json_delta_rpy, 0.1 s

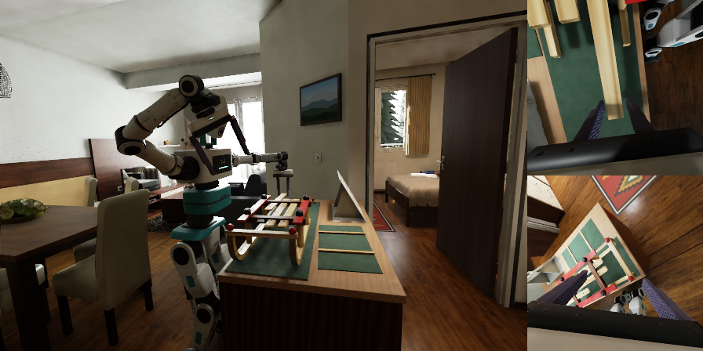R 407 -435 445, 26 32 -91, -60 -69 -42, 128. L 381 388 146, 1 -5 -100, -100 -4 0, 50. Base. Camera 772 -1167 504, -32 94 -14, 95 31 -5

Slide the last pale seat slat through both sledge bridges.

{"left": {"grip": 0.00}}
